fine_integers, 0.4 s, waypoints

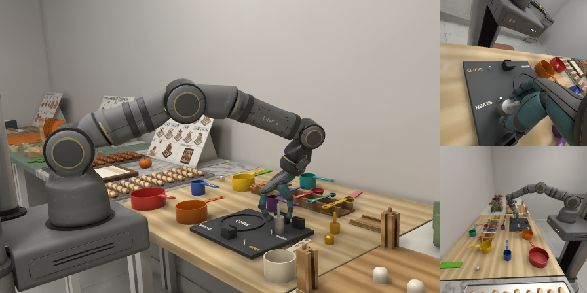R 486 -189 56, 0 -20 -98, -51 84 -17, 37, tips 13 14 104, 18 65 105, 4 64 105. Base. Camera -263 -960 444, 59 79 -19, 79 -61 -6
48571,-18881,5603,8182,-29670,2984,3737,1255,1446,10396,1758,6453,10545,362,6434,10485,0,0,0

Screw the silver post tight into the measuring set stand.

48170,-19046,4536,8252,-30605,4047,3780,1271,1521,10390,1756,6475,10499,368,6379,10479,-8,9,0
